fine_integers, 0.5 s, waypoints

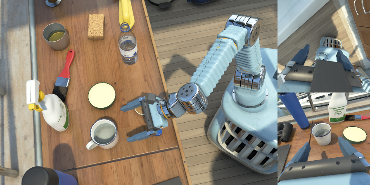R 577 -471 85, 64 -61 -46, -69 -72 0, 94. L 425 202 87, 0 0 -100, 0 -100 0, 94. Camera 734 -276 919, -29 -25 -92, -56 83 -5
57658,-47085,8460,22240,-8906,13579,9400,42509,20247,8730,-31409,0,18,9400

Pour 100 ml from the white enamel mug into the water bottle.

63030,-50844,3884,20821,-10614,12763,9400,42499,20252,8732,-31416,0,14,9400
